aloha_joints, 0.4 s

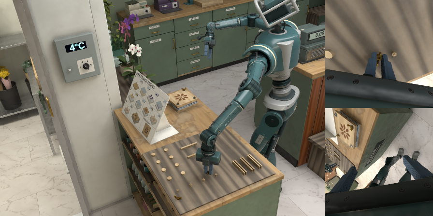R joints 92 34 -95 74 -54 74 -160, 526 -93 1069, -16 55 -82, 19 -80 -57, 110. L joints 77 107 -123 52 125 -58 34, 65 777 899, 0 0 -100, -98 -18 0, 13. Torso joints 474. Base. Camera -493 1814 2034, 51 -67 -54, -82 -56 -9
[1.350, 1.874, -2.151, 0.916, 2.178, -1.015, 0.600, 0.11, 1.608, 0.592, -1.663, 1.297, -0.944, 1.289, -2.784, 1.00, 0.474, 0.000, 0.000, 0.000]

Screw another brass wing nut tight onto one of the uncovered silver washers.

[1.181, 1.948, -1.811, 1.268, 2.001, -1.079, 0.919, 0.00, 1.608, 0.594, -1.663, 1.299, -0.944, 1.288, -2.783, 1.00, 0.474, 0.000, 0.000, 0.000]
